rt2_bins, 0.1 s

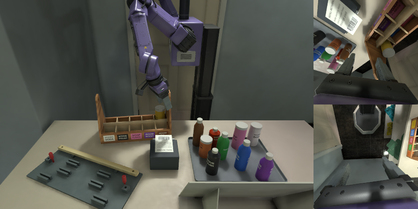R 346 -47 421, 0 0 -100, -13 99 0, 94. L 180 515 212, -32 -18 -93, 47 -88 1, 62. Base. Camera 206 1292 640, 1 -87 -49, -100 -1 -1

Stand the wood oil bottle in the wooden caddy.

0 128 128 128 128 128 128 0 110 132 131 129 126 131 87 128 128 128
